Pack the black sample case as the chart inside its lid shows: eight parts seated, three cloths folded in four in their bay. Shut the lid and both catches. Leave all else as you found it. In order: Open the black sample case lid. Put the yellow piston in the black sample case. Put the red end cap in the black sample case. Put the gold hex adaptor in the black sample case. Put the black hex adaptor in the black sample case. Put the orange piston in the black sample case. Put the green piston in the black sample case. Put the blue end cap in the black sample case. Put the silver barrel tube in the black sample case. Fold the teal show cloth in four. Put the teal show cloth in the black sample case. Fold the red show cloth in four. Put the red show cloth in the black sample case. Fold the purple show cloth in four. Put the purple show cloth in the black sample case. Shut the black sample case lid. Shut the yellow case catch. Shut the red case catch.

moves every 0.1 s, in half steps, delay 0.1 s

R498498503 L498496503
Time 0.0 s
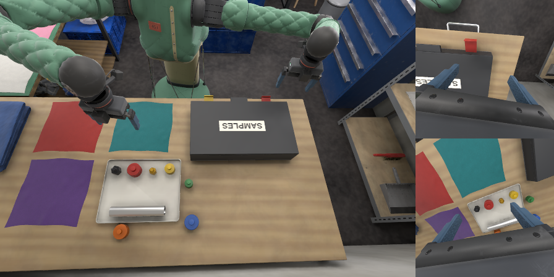C566 R437643326500600500599500486110e334604400 L596659381500600500599500486110e651658481

L491498504
L479500504498498499500
L457504508496496500500e496504482
L434506511496494500500e496502475
R499496502 L417508513495492502500
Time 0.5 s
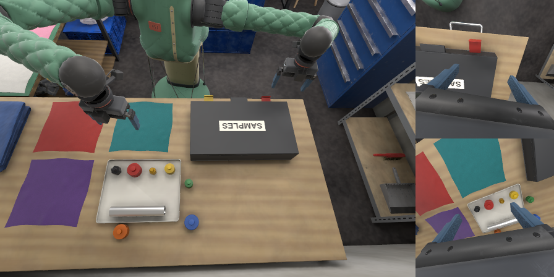C566 R437643326500600500599500486110e334605400 L590660382500600498599500488110e651659480

L413508513495490502500
L409514515495490502500
L409512515493490501500
L412512515495492502500
L410512514495492502500
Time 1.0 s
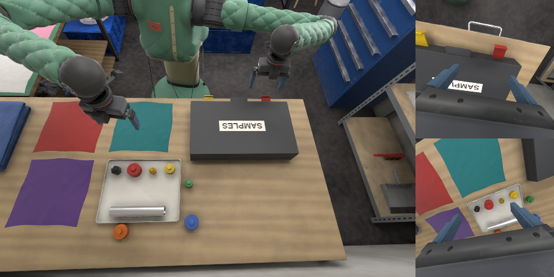C566 R437643326500600500599500486110e335604400 L567664385501600493600499497110e650655473

L414520514495492502500
L419534514495492502500
L440542510
L464546507
L481540505
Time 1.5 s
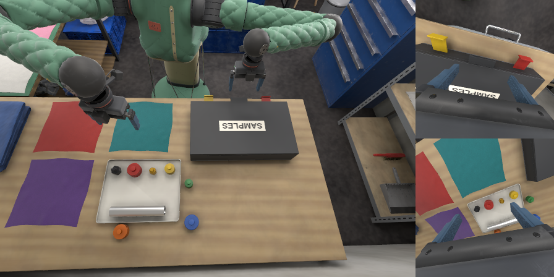C566 R437643326500600500599500486110e335604399 L548672388501599490600499502110e648647464

L488528505
L494510503
L496502503
hold
hold
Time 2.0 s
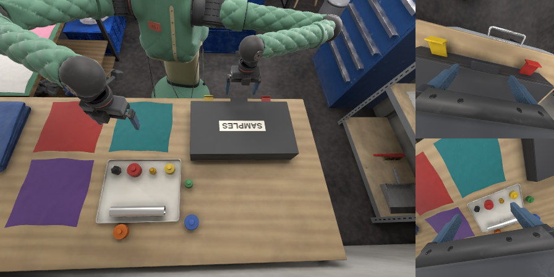C566 R437643326500600500599500486110e335604399 L546678388500599490600500502110e648647463

hold
hold
hold
L498492503
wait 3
L498506503500500500490
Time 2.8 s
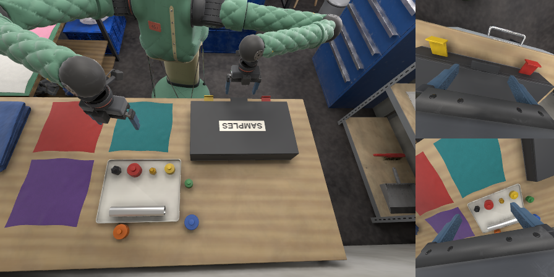C566 R437643326500600500599500486110e335604399 L546677388500599490600500502110e648647463

L499516502
L500530500
L500540500
L500540500
L500534500
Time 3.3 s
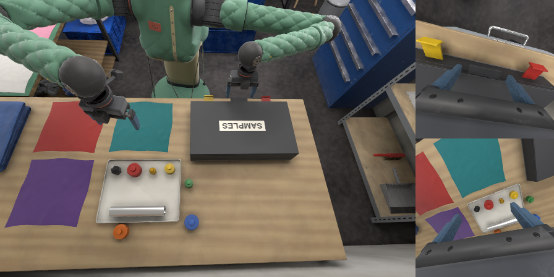C566 R437643326500600500599500486110e335604399 L547685388500600490600500502100e648649464

L500522500
L499514502
hold
hold
L499496502
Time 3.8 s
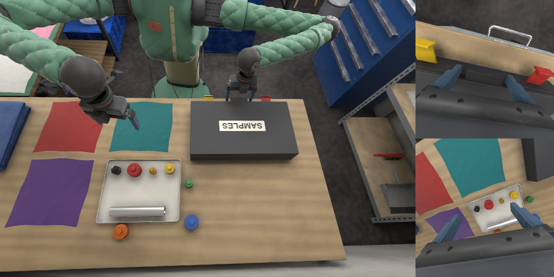C566 R437643326500600500599500486110e335604399 L547690388500599490600500502100e649651465

hold
L499496502498500499496
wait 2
L499498502500500500496
hold
L499496502500500500496
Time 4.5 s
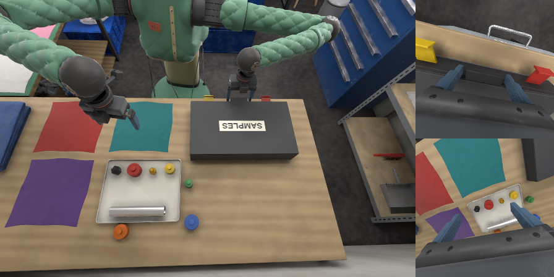C566 R437643326500600500599500486110e335604399 L547690388500599489600500502092e649651465

hold
L498496503500500500496
hold
L499498502500500500496
hold
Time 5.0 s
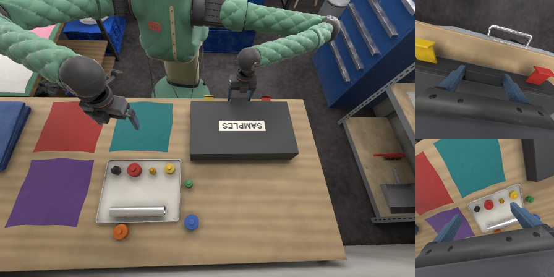C566 R437643326500600500599500486110e335604399 L547690388500599489600500502081e649651465

L499496502500500500496
hold
L498496503500500500496
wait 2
L499492502
L499486502
L497476501
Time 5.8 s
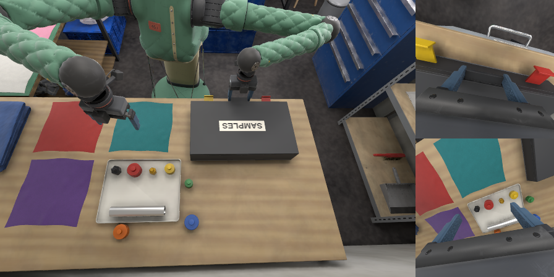C566 R437643326500600500599500486110e335604400 L547690388500599490600500502080e649651465

L497466501
L498456499500500500500
L497448496
L497442494500498500500
L499438490500498500500
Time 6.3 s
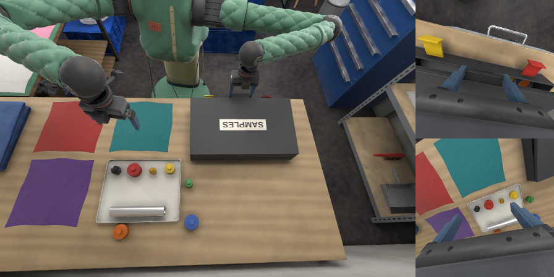C566 R437643326500600500599500486110e335604400 L547680387500600491600500502080e648648463

L498436487
L498434483500498500500
L497436480
L498438478499498502500
L498438476500498500500
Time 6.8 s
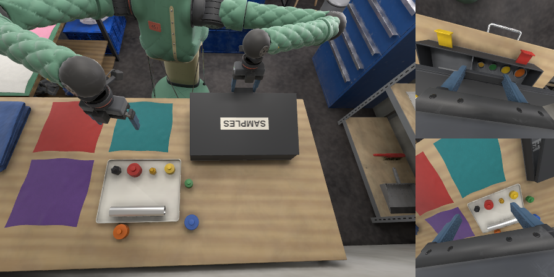C566 R437643326500600500599500486110e335604400 L547665382500600493600500502080e646640458

L499442474
L498444471
L499444469500498500500
L499446465
L500448463500498500500
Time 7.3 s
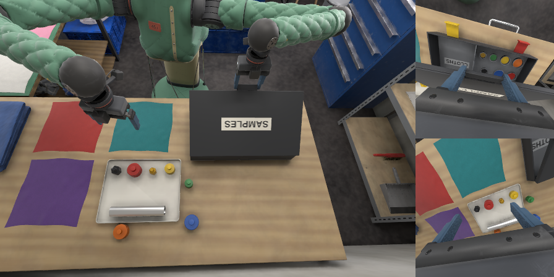C566 R437643326500600500599500486110e335604400 L547651375500600495600500502080e643631452

L498450462
L500450459500498500500
L500454459
L499456456500498500500
L500458454
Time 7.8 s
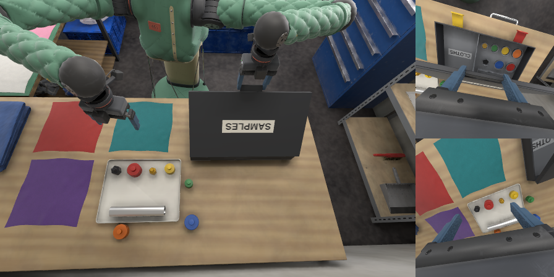C566 R437643326500600500599500486110e335604400 L547640364500600497600500502080e639621446

L500460452500498500500
L501462450
L501466450
L499468449500498500500e473474462
L500470447500498500500e471478458
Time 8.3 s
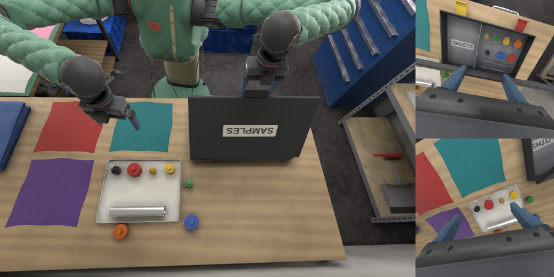C566 R437643326500600500599500486110e335604400 L548631351500600499600500502080e633611439

L501472445
L501474445500498500500
L502478444
L500480443e462456470
L500484443500500500500e460456469
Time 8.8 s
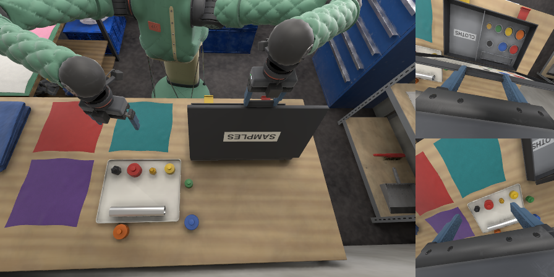C566 R437643326500600500599500486110e335604400 L548625336500600501600500502080e626605431

L502486444e462468462
L501488445e463482459
L501492453e467488461
L501494462500500500500e469492464
L502496469
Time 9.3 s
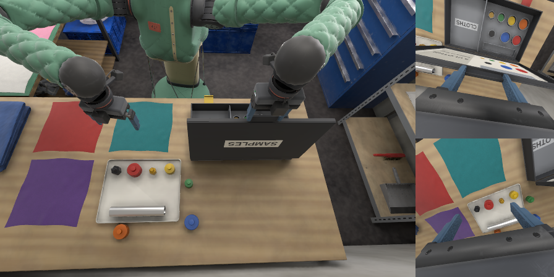C566 R437643326500600500599500486110e335604400 L548623322500600502600500502079e618597424

L500496479
L500496488
L499496497
hold
hold
L500496496
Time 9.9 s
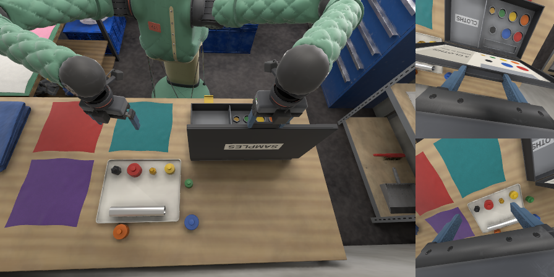C566 R437643326500600500599500486110e335604400 L548623317500600503600500502080e615595421

L501496489
L501498482
L499498477e476486477
L500500475500500500500e470480476
L500500475e468480475
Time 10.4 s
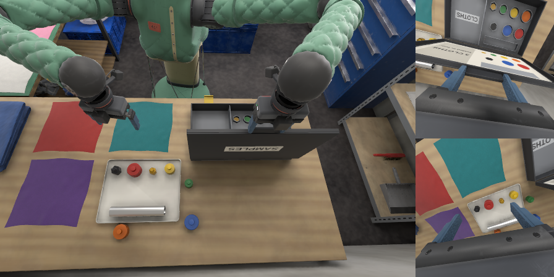C566 R437643326500600500599500486110e335604400 L548623312500600503600500502080e613594419

L501500478
L500500479
L501500487
L501498494500500500500
hold
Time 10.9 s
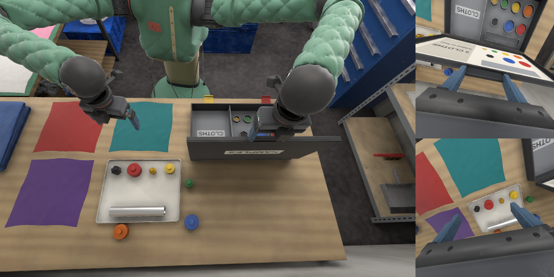C566 R437643326500600500599500486110e335604400 L549624307500600503600500502080e608590416

hold
hold
L501496503498498499520
hold
hold
hold
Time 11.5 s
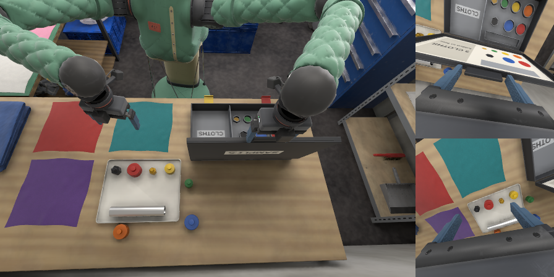C566 R437643326500600500599500486110e335604400 L549624306500600503600500503100e608590416

hold
hold
hold
hold
L497496505
hold
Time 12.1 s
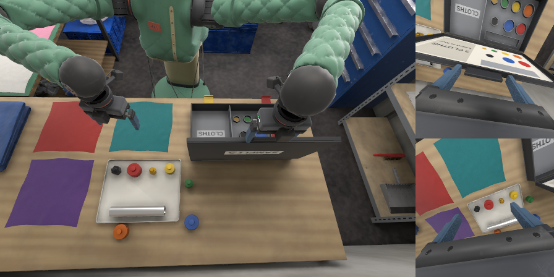C566 R437643326500600500599500486110e335604400 L549624306500600503600500503100e608590416

hold
hold
L497486510
L499474522
L505466549500502500500
L514468572497502501500
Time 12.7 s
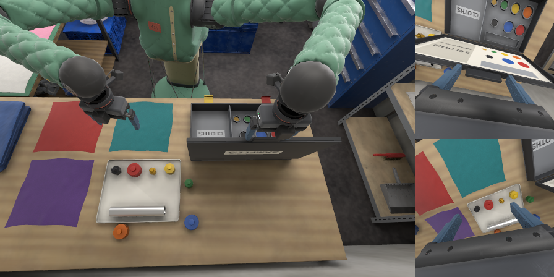C566 R437643326500600500599500486110e335604400 L549622308500600503600500503100e609590417

L523480589e548522545
L529496595497502501500e554536546
L531510596e557544550
L531516596498502499500e556548552
L529522595500502500500e552552550
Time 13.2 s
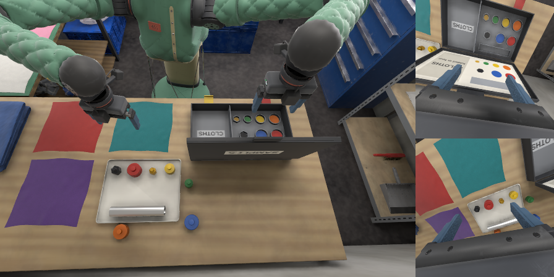C566 R437643326500600500599500486110e335604400 L555619330500600501600500501100e623596432

L527528595500504500500e550558549
L527536591e549566548
L527542591500502500500e545572546
L525548585e542576544
L525552583502504501500
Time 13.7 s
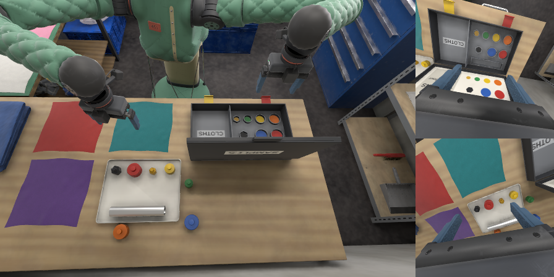C566 R437643326500600500599500486110e335604400 L563628353500600499600500499100e637613448

L524556584
L525552583501504498500
L524552584
L522550579
L517542567502502501500
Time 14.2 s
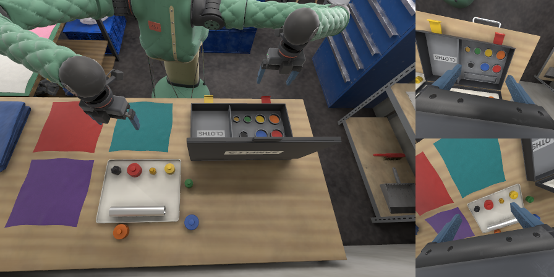C566 R437643326500600500599500486110e334604400 L569643375500600499600500496100e647636461

L515532554
L508518534
L504508518
Re511506492 L501502510e501498507
L501502510e503496506
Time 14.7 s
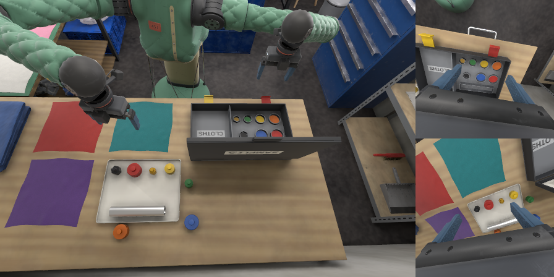C566 R437643326500600500599500486110e334604400 L573651386500600500600500495100e649652468

Le500494504
hold
hold
hold
R496498503
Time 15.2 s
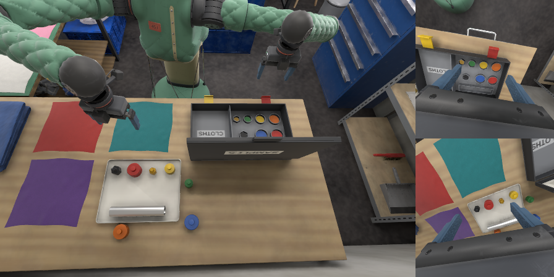C566 R437643326500600500599500486110e335604400 L573651387500600500600500495100e650652470

hold
R493496505 B501501501
R492496507 B501502501
R489498508 B501503502
R486498508500502500500 B502504502
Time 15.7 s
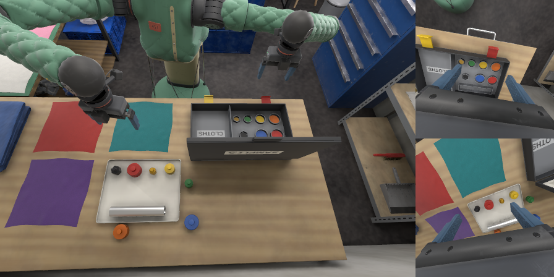C566 R437643326500600500599500486110e334604399 L574651387500600500600500495100e650652470

R482496508 B502505503
R479496509 B502505503
R477498512 B503506504
R474496513500502500500 B504507504
R472498514 B504508504
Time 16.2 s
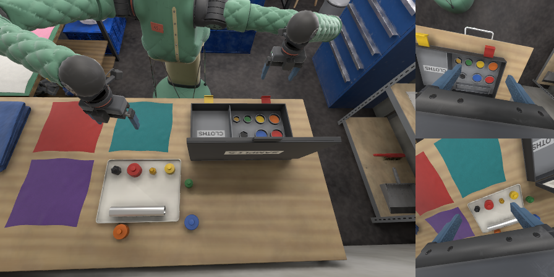C566 R437643327500600500599500487110e334605399 L578651387500600500600500497100e653652470

R469498515500502500500 B504509505
R466496515 B504509506
R465496517500504500500e479502513 B505510506
R461496520 B505511506
R460498519 B505511507
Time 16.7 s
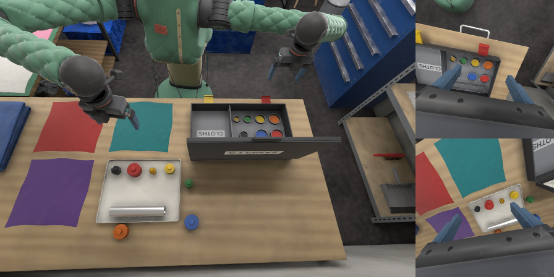C566 R437643327500600500599500486110e333606398 L585651386500600500600500499100e658652471

R457498519500502500500 B506511507
R454498520500504500500 B506513507
R453498519 B506514508
R453498522500504500500e470506520 B506514508
R452496524e466504524 B507514508
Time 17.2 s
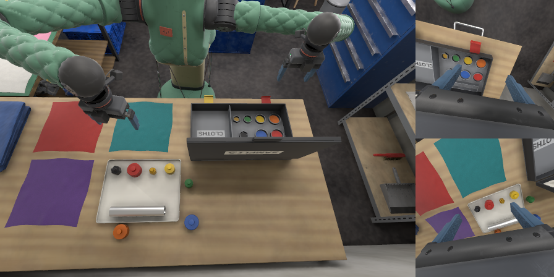C566 R437643326500600500599500486110e333607397 L595651386500600500600500501100e665652473

R447496525500504500500e466508524 B507514509
R445498524e463514525 B507515509
R445498524500504500500e465512526 B507515509
R444496526500504500500e464510528 B508516509
R446498527500504500500e463510530 B508516510
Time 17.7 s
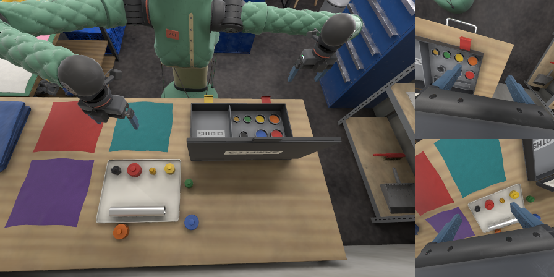C566 R436643327500600500599500486110e332609397 L606651385500600500600500504100e673652475

R444498526500504500500 B508516510
R442496525500504500500 B507517510
R441496527500504500500 B507517509
R444496526 B508516509
R441498527500504500500 B508516510
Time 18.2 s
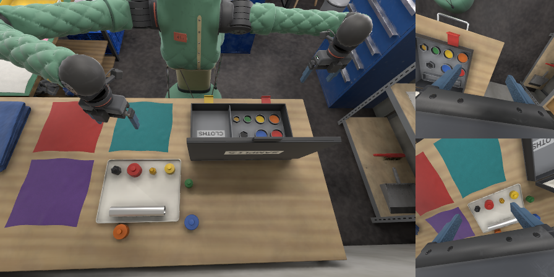C566 R436643327500600499599500486110e333611397 L619651386500600500600500508100e683652477

R441500524e467510534 B508517510
R444498526502504501500e467508534 B508516509
R446496527502504501500e467510534 B508516510
R444498526500504500500 B507516510
R444498526500504500500 B507516509
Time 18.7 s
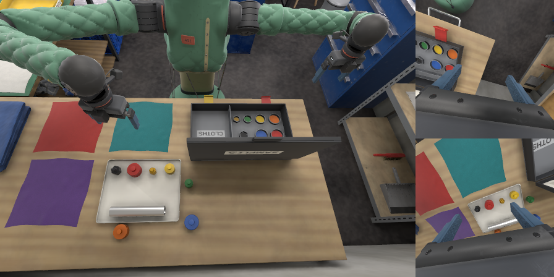C566 R437643327500600500599500486110e335614397 L631651386500600500599500511100e692652480

R444496526500504500500 B507516509
R446496522500504500500 B507515509
R448498523500504500500 B507515509
R448498523 B507515509
R451498523500502500500 B507514508
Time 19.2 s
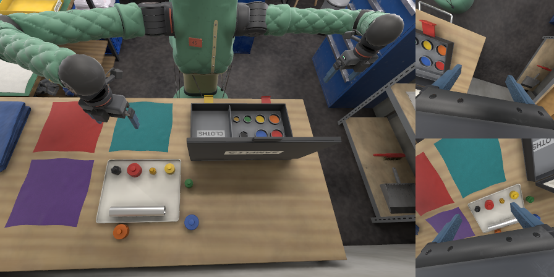C566 R436643327500600500599500486110e337619399 L643651387500600500599500515100e701653483

R453498522500504500500e474510534 B507513508
R453498522 B506513508
R454498520500504500500 B506513508
R457498519 B506512507
R461498517500502500500 B505511506
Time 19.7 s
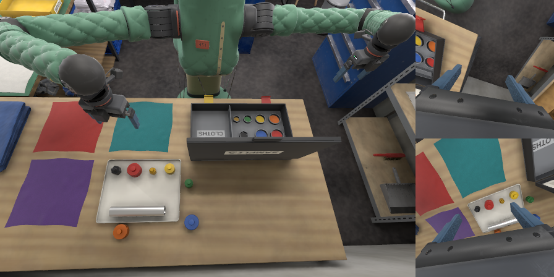C566 R437643327500600499599500486110e340622400 L653651388500600500598500517100e708653486

R461500517502502501500 B505511506
R465498517 B505510506
R469498515500502500500 B505509506
R469498515 B504509505
R470498513500502500500 B504508504
